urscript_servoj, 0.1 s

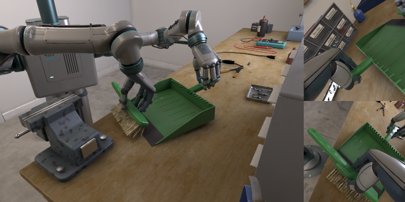R joints 114 -2 76 65 -20 -94 -6, 465 144 49, -5 -38 -92, -17 91 -37, 31, tips 15 20 122, 21 68 123, 4 65 123, -13 63 119, -28 62 108. L joints 138 97 62 115 -74 -85 35, 497 402 71, 7 8 -99, -99 14 -6, 17, tips 15 -29 122, 21 -62 123, 4 -61 123, -12 -58 120, -27 -59 108. Torso joints 698. Camera 1009 -64 395, -77 40 -50, 47 88 -3
servoj([1.9926, -0.0433, 1.3338, 1.1325, -0.3496, -1.6471, -0.1084]) # right
rq_move(169) # right
set_thumb([0.015, 0.020, 0.122]) # right
set_index([0.021, 0.068, 0.123]) # right
set_middle([0.004, 0.065, 0.123]) # right
set_ring([-0.013, 0.063, 0.119]) # right
set_little([-0.028, 0.062, 0.108]) # right
servoj([2.4168, 1.6875, 1.0838, 2.0043, -1.2870, -1.4894, 0.6173]) # left
rq_move(209) # left
set_thumb([0.015, -0.029, 0.122]) # left
set_index([0.021, -0.062, 0.123]) # left
set_middle([0.004, -0.061, 0.123]) # left
set_ring([-0.012, -0.058, 0.120]) # left
set_little([-0.027, -0.059, 0.108]) # left
set_torso([0.698])

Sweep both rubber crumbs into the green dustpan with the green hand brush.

servoj([1.9579, -0.1849, 1.3313, 0.8969, -0.3053, -1.7222, -0.1451]) # right
rq_move(211) # right
set_thumb([0.017, 0.044, 0.115]) # right
set_index([0.020, 0.054, 0.120]) # right
set_middle([0.004, 0.061, 0.122]) # right
set_ring([-0.012, 0.059, 0.118]) # right
servoj([2.4175, 1.6874, 1.0851, 2.0053, -1.2868, -1.4910, 0.6191]) # left
rq_move(250) # left
set_thumb([0.015, -0.052, 0.113]) # left
set_index([0.020, -0.051, 0.120]) # left
set_middle([0.004, -0.056, 0.121]) # left
set_ring([-0.012, -0.054, 0.119]) # left
